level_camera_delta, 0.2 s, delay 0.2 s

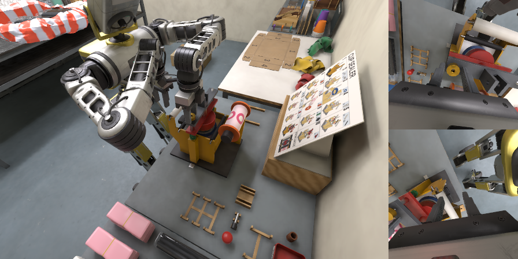R -150 467 575, -1 100 0, -77 -1 63, 44. L -32 455 475, -1 100 0, 40 0 91, 39. Base. Camera 749, -3 74 67, 100 5 0

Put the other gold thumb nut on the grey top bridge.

R500500500 L501472502500494500500
